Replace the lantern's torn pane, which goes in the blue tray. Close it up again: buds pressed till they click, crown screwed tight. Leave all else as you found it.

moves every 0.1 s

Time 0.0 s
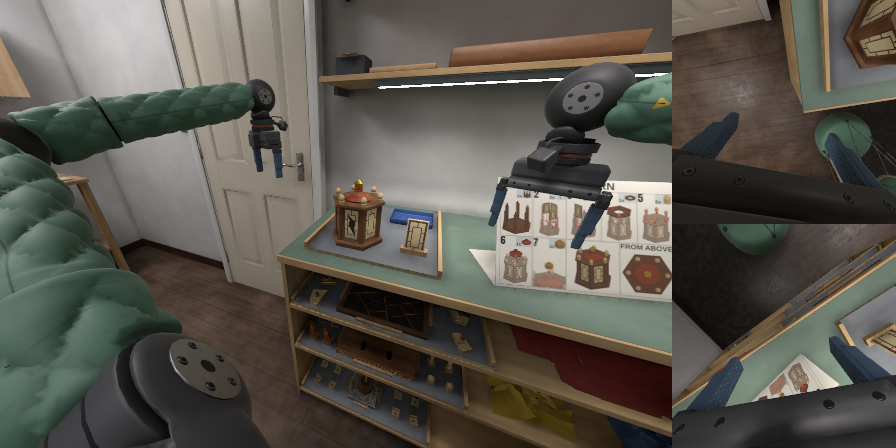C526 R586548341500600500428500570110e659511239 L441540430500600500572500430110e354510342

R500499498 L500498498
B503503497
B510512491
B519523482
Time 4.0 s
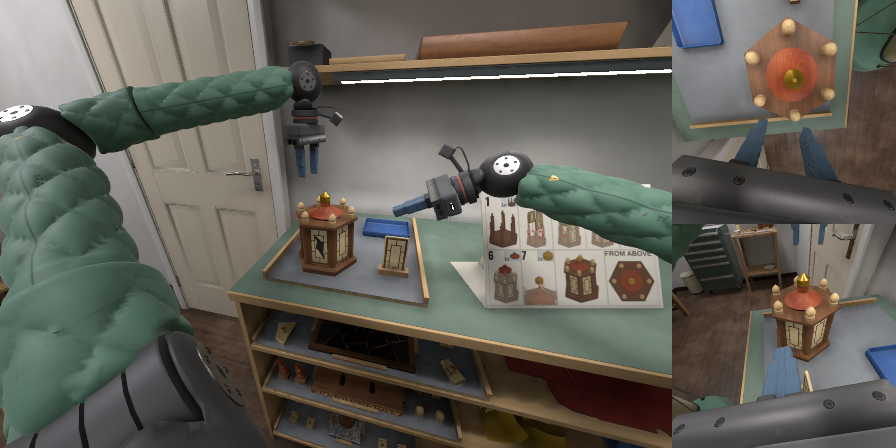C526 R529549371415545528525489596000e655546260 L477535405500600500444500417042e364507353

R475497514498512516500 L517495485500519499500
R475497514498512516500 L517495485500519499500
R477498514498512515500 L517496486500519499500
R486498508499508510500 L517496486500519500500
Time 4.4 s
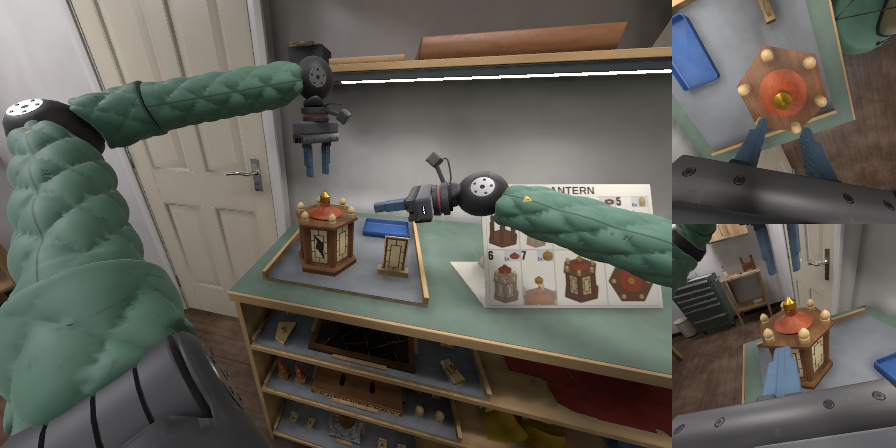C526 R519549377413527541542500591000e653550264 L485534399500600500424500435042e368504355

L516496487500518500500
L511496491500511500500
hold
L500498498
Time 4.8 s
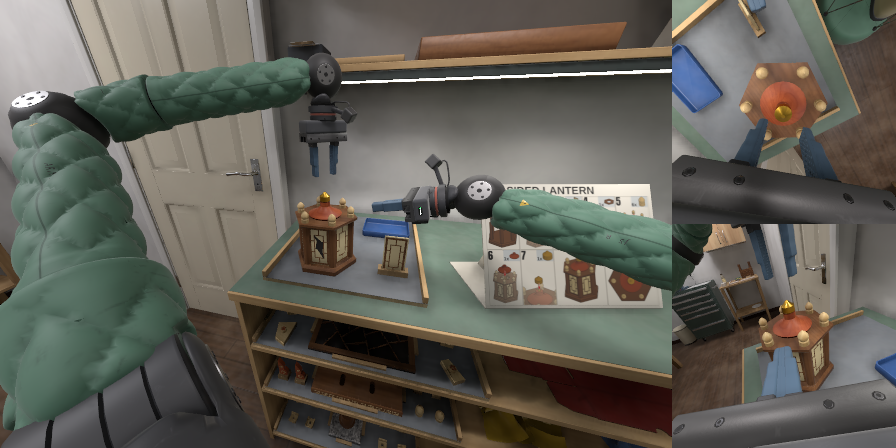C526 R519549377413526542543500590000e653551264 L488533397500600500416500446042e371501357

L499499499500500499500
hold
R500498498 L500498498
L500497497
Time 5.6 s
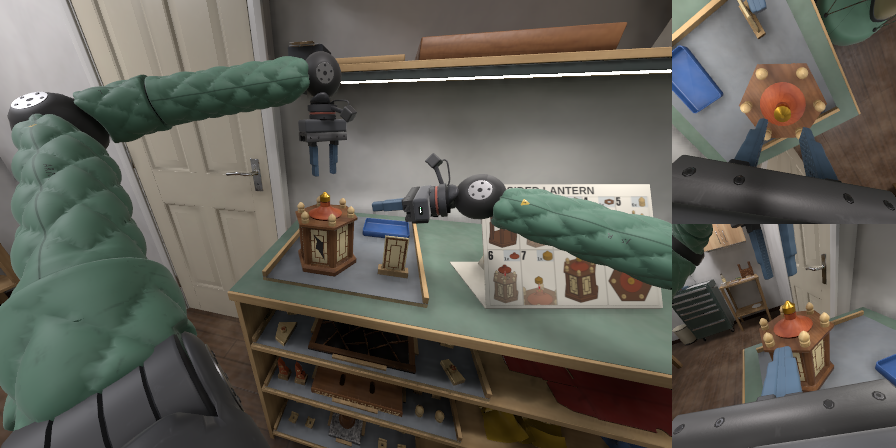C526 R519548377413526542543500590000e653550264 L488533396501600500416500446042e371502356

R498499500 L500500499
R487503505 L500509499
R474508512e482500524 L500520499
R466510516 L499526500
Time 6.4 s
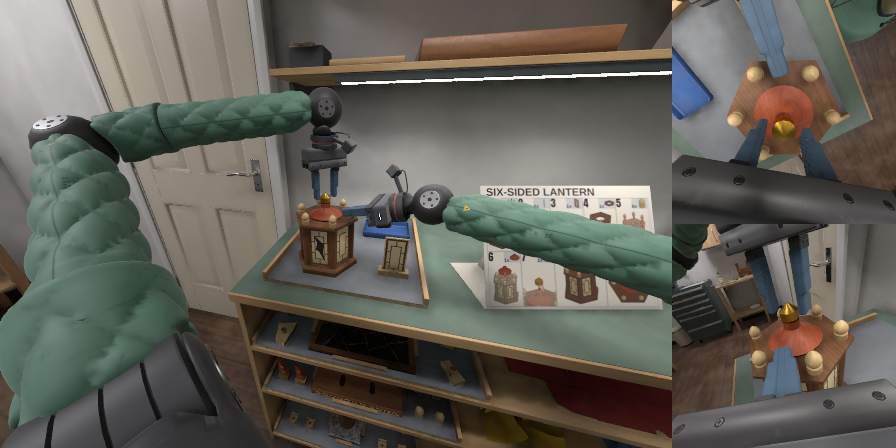C526 R500556386413526542544500590000e641548277 L489550397500600500416500446042e369511360

R492512503 L500508498500500500460
R497510500 L500502498500500500460
R500507499 L500500498500500500460
R500505498
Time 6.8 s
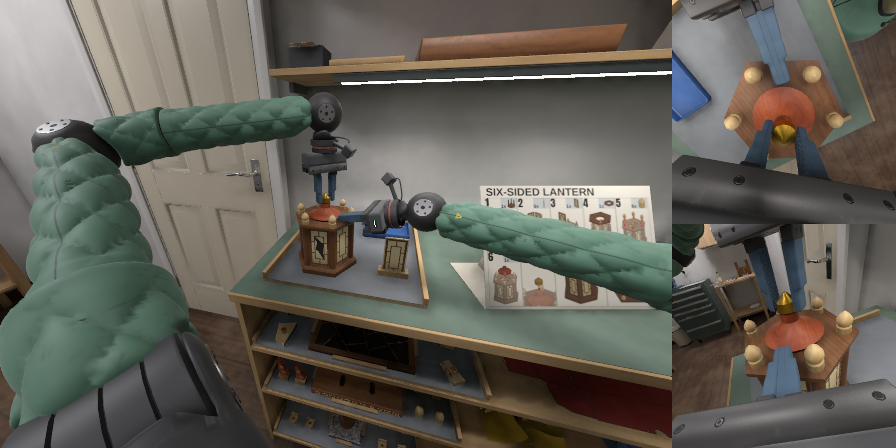C526 R498560387413526542544500590000e640550279 L488552397500600500416500446029e369512360

R500505498
R500506499
hold
hold
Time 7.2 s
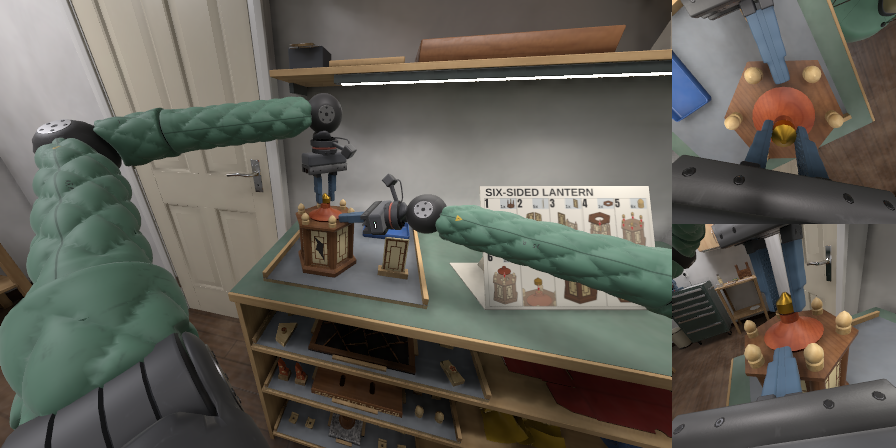C526 R499560387413524543544500590000e640552280 L488552397500600500416500446028e369513361

hold
hold
hold
R499507498
R499508498
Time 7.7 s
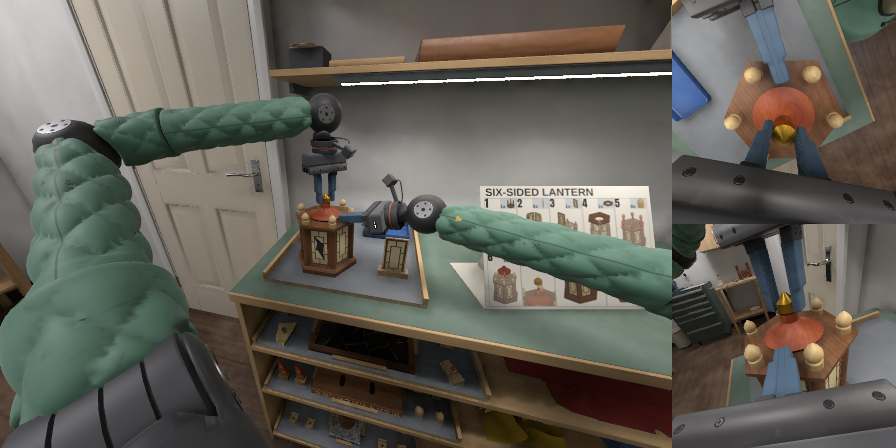C526 R498560388413524543544500590000e640553280 L488552397500600500416500446028e369513361

hold
hold
L499499499500478500500
L499499499500456500500
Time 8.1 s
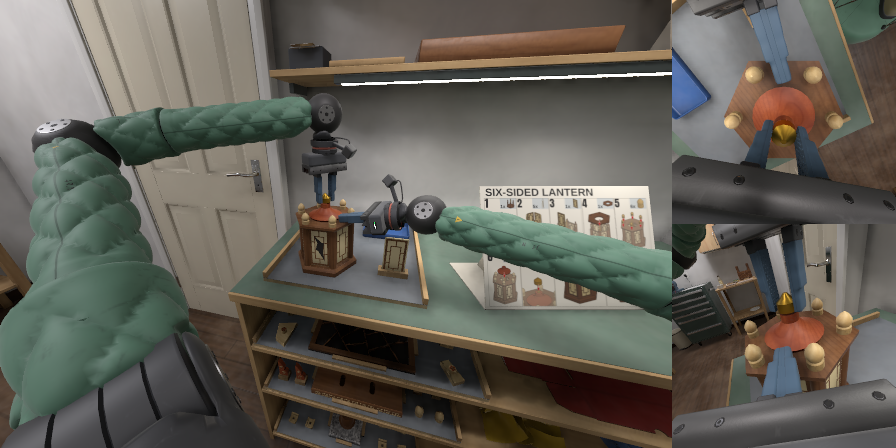C526 R498560388413523543544500590000e640553280 L488552397500600500422500438028e369511360

L499499498500445500500e505470486
L499499498500443500500
L499499498500444500500
L499499498500443500500e510463482
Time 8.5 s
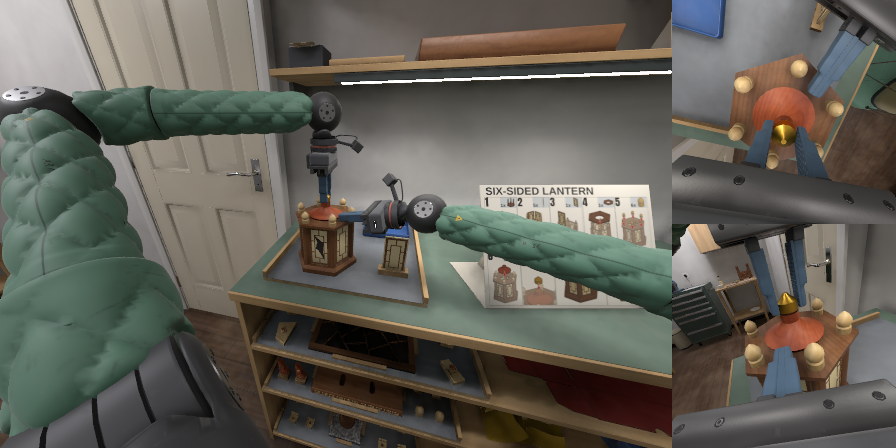C526 R498560388413523543544500590000e640553280 L489551398500600500490500400028e370498354

L499499498500444501500
L499499497500443501500
R500508499 L499499497499445501500e518458480
L499499497499444501500
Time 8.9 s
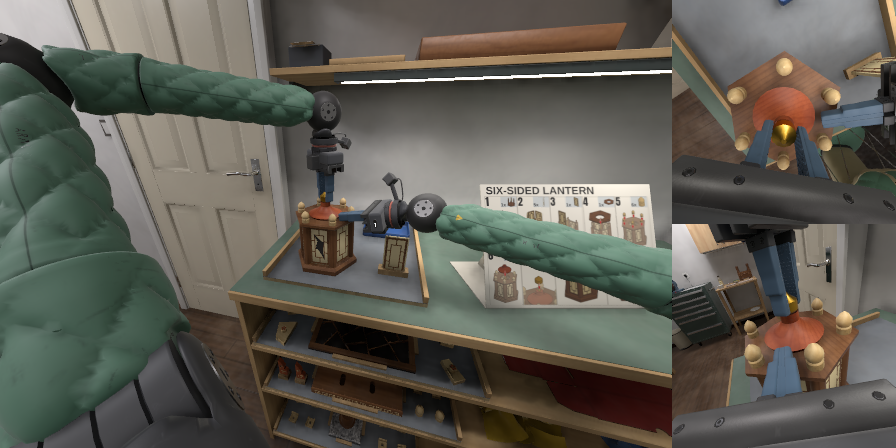C526 R499559388413523543544500590000e640553280 L489550398501600500564500423028e374482344

L499499497499444501500
L499499497499444501500e527457477
L499499497499444501500
L500499497500443501500e536456475
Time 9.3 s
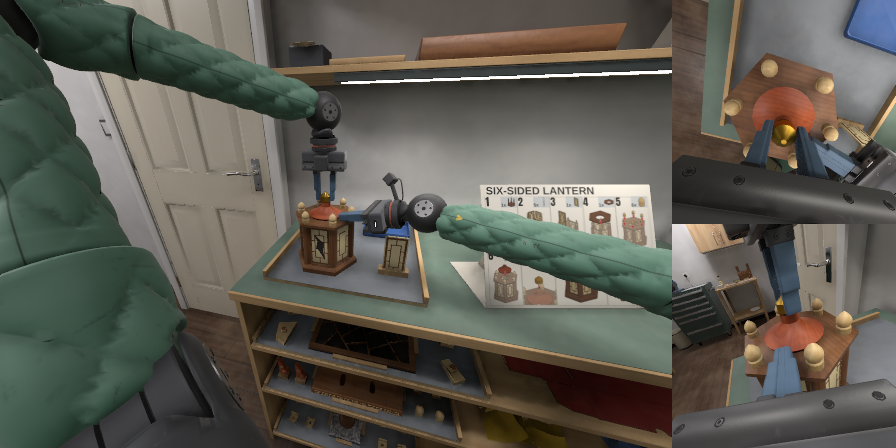C526 R499559388413523543544500590000e640553280 L488550398501600500600499493029e384464333

L500499497500445501500e526472486
L500499497500448501500e517485495
L499499497499449500500e508495502
L500499497499449500500e504500506
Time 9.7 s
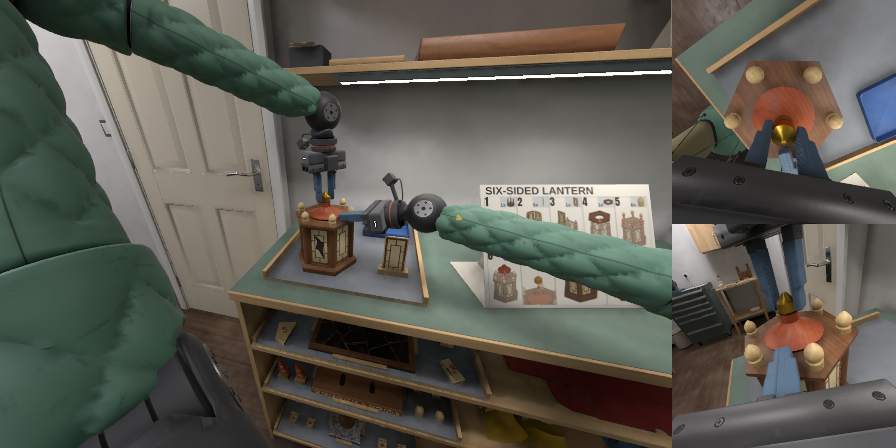C526 R498560388413523543544500590000e640553280 L488551398500600500577499563028e390456327

L500498497499448500500e504501507
L501498497499449500500e505501506
L501498497499458500500e507498504
L501499497499477500500
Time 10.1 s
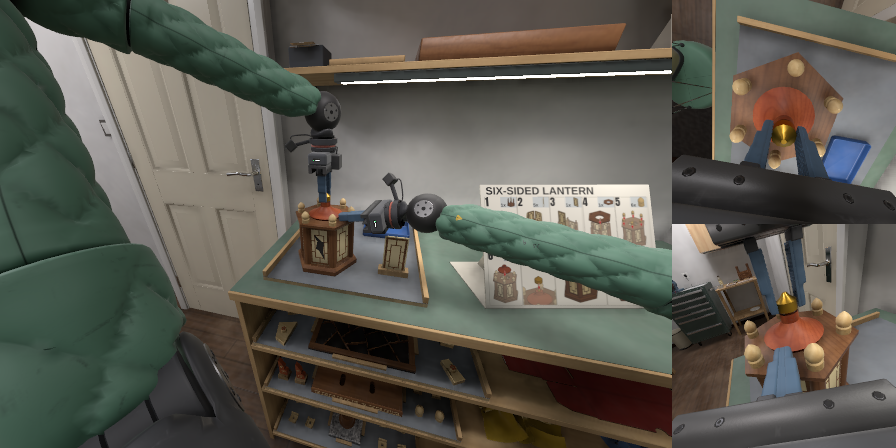C526 R499559388413523543544500590000e640553280 L488550398500600501520499598028e391455326

hold
hold
L500499499500500500500
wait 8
L500499499500500500513
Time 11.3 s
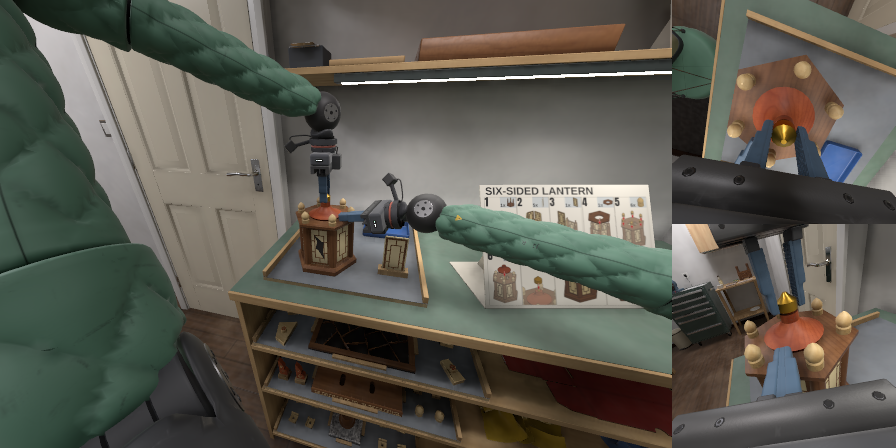C526 R499560388413523543544500590000e640553280 L488551398500600500513499599028e391455326

hold
hold
hold
L500498498500511500500
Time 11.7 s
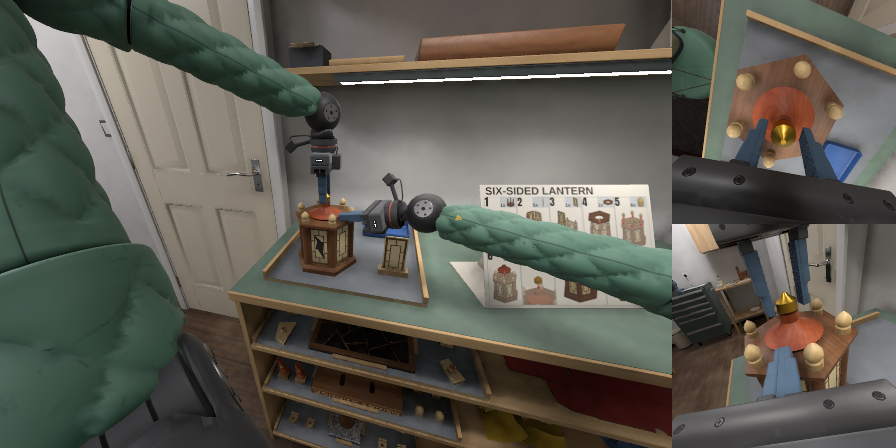C526 R498560388413523543544500590000e640553280 L488551398500600500513500599041e391455326

L501498498500532500500
L501499498499548500500
L500499499499554500500e476543535
L500499499500553500500
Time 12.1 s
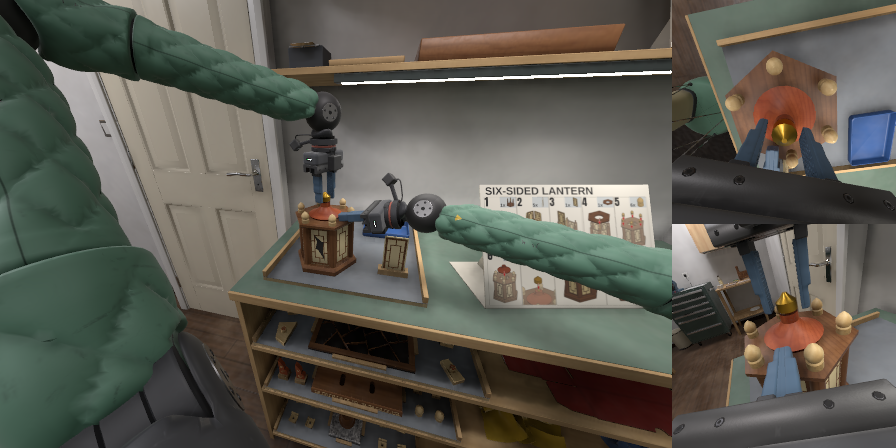C526 R498560388413523543544500590000e640553280 L488551398500600499566500575041e381468336

L500498498500553500500
L500498498500553500500e486541529
L500499499500553500500
L500499499500553500500
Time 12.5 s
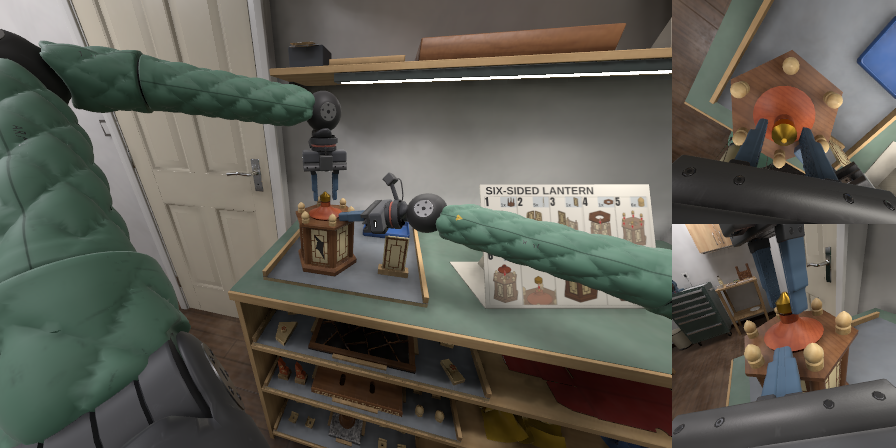C526 R499559388413523543544500590000e640553280 L488550398500600500600500508041e373485346

L500499499500554500500
L500499499500554500500
L500499498500553500500
L500499498500553500500
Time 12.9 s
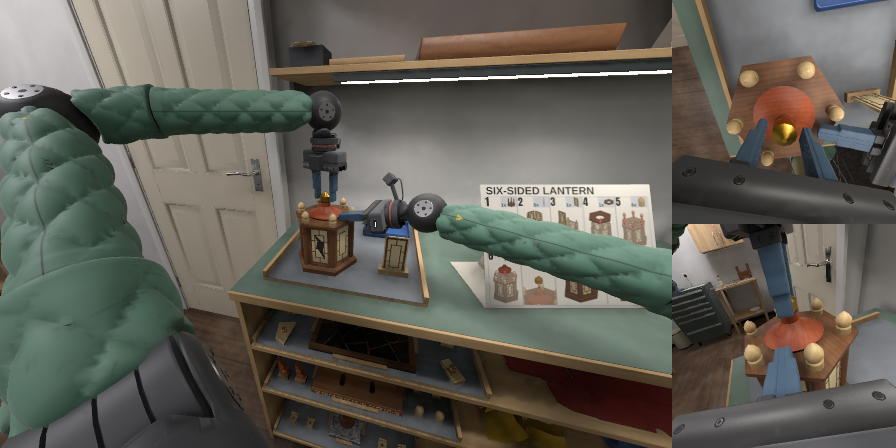C526 R499559388413523543544500590000e640553280 L488550398500600500577500436041e370501355

L500499498500554500500
L500499499500553500500
L500499499500554500500
L500499499500554500500
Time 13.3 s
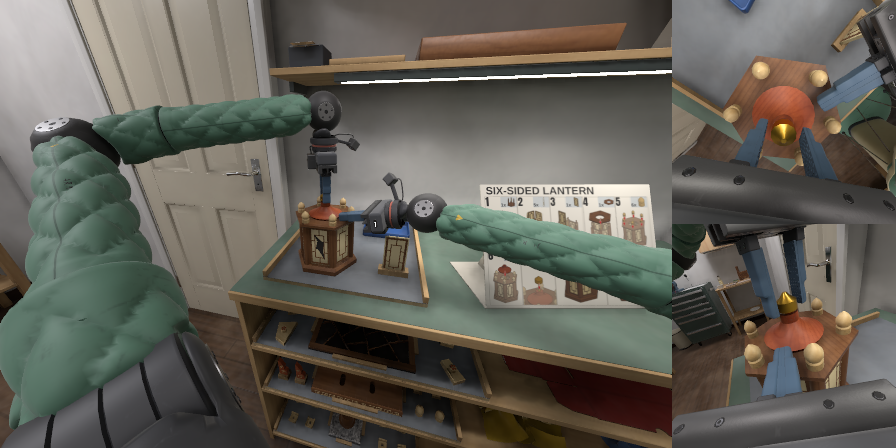C526 R499559388413523543544500590000e640553280 L488550397500600499510499400041e369513361

L500498499501554500500
L500499498501553500500
L500499498500553500500
L500499499500554500500
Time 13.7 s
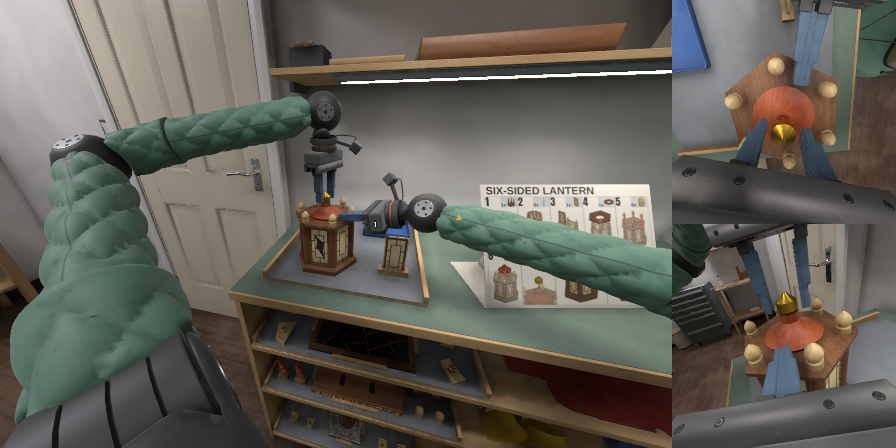C526 R499559388413523543544500590000e640553280 L488550397500600500437500422041e369520365

L500498499500554500500
L500499499500554500500
L500499498500553500500
L500499498500554500500
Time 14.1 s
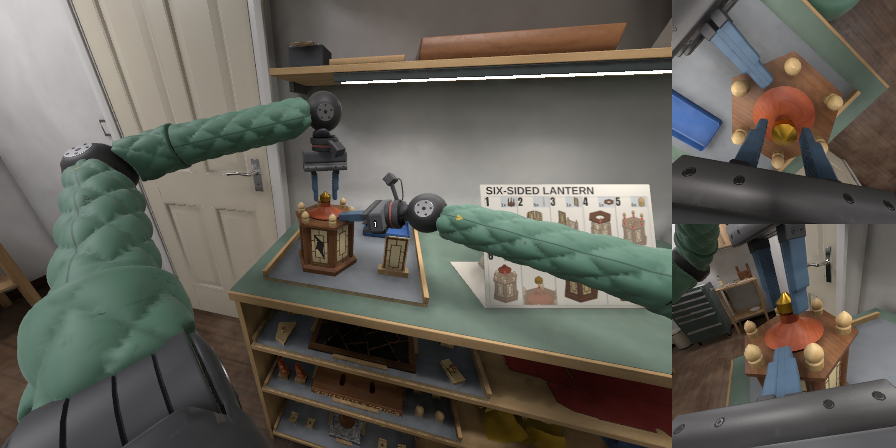C526 R499559388413523543544500590000e640553280 L488550397500600500401500489041e370524367

L500498499500553500500
L500498499500542500500
L500499499500522500500
hold
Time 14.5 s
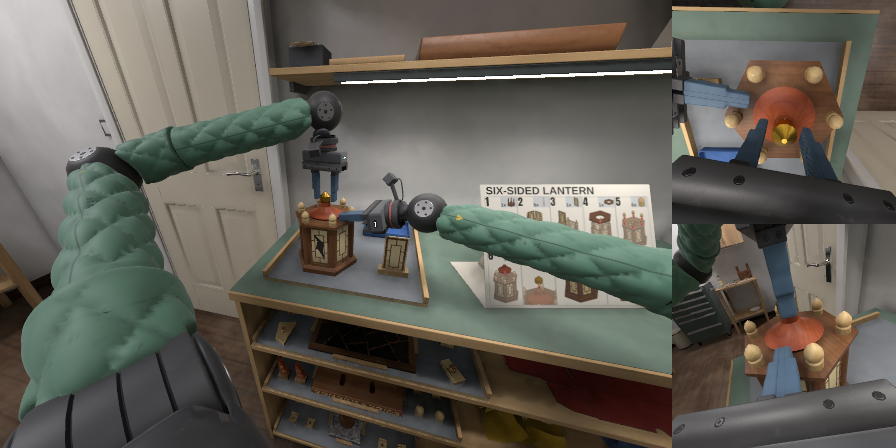C526 R499559388413523543544500590000e640553280 L488550397500600500410500544041e370526368

hold
L500498499501500500460
hold
hold
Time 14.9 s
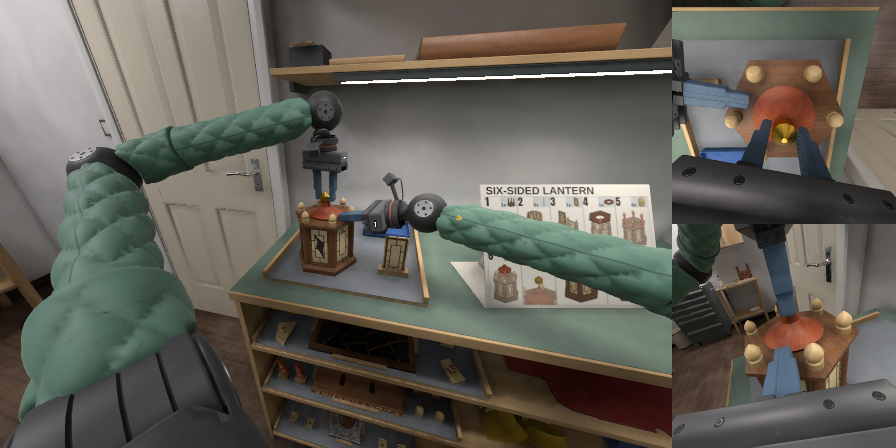C526 R499559388413523543544500590000e640553280 L488550398500600501410499545029e370526368

hold
L500499498
hold
L500499498500489500500
L500499498500468500500
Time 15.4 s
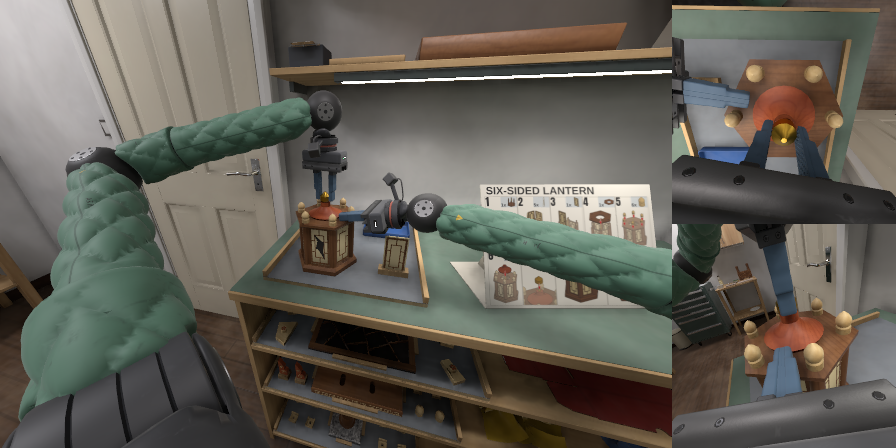C526 R499559388413523543544500590000e640553280 L488550398500600500408500539029e370525367

L500499498500453500500e501496500
L500499498500446500500
L500499498500445500500
L500499498500447500500
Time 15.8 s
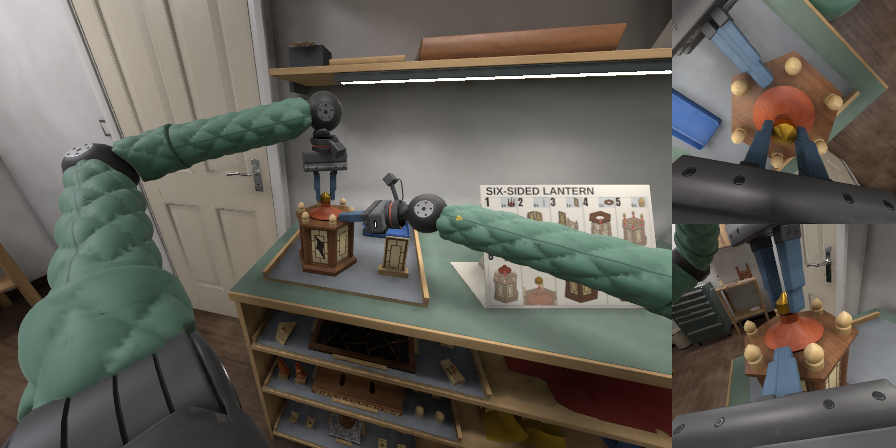C526 R499560388413523543544500590000e640553280 L488550397500600500405500469029e370523366

L500499498500447500500
L500499498500447500500
L500499498500445500500
L500499498500446500500
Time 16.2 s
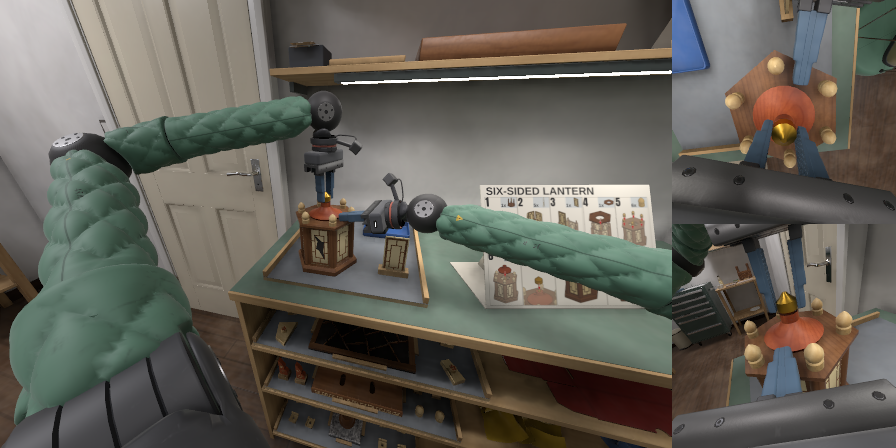C526 R499560388413523543544500590000e640553280 L488550397500600500453500412029e370518364

L500499498500446500500
L500499498500447500500
L500499498500447500500e503480492
L500499498500446500500
